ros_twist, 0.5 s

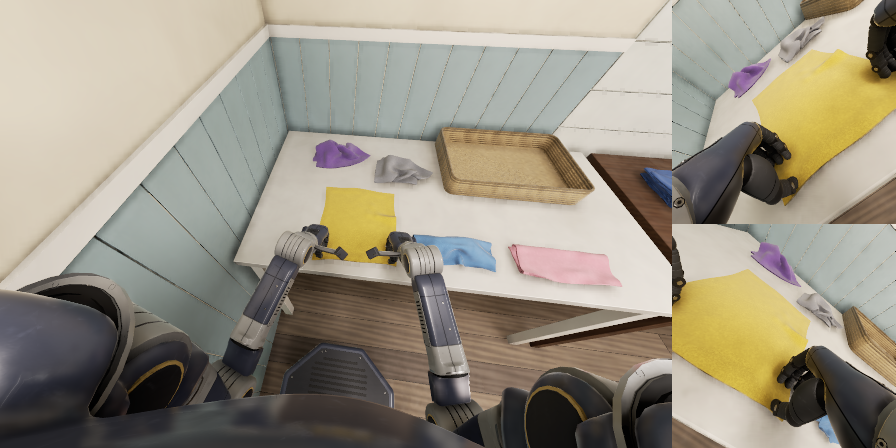R 454 -116 17, 3 4 -100, 100 5 3, 24, tips 15 27 125, 21 66 125, 4 66 125, -13 66 122, -28 68 109. L 446 104 17, 3 -4 -100, -100 8 -3, 26, tips 15 -25 125, 21 -65 126, 4 -66 125, -13 -66 122, -27 -68 109. Base. Head 8 55. Camera 100 10 662, 57 8 -82, 14 -99 0

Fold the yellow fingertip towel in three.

right_twist: {linear: {x: 0.001, y: 0.001, z: 0.001}, angular: {x: 0.00, y: 0.00, z: 0.00}}
right_gripper: {position: 0.006}
right_thumb: {thumb_x: 0.000, thumb_y: 0.011, thumb_z: 0.000}
right_index: {index_x: 0.000, index_y: -0.019, index_z: 0.001}
right_middle: {middle_x: 0.000, middle_y: -0.015, middle_z: 0.000}
right_ring: {ring_x: 0.000, ring_y: -0.020, ring_z: 0.000}
right_little: {little_x: -0.001, little_y: -0.019, little_z: 0.000}
left_twist: {linear: {x: 0.001, y: 0.001, z: 0.004}, angular: {x: 0.01, y: 0.01, z: 0.00}}
left_gripper: {position: 0.004}
left_thumb: {thumb_x: 0.000, thumb_y: -0.015, thumb_z: -0.001}
left_index: {index_x: 0.000, index_y: 0.021, index_z: -0.001}
left_middle: {middle_x: 0.000, middle_y: 0.017, middle_z: 0.000}
left_ring: {ring_x: 0.000, ring_y: 0.018, ring_z: 0.000}
left_little: {little_x: 0.000, little_y: 0.018, little_z: 0.000}
cmd_vel: {linear: {x: 0.000, y: 0.000}, angular: {z: 0.000}}
head: {pan: 0.00, tilt: 0.00}
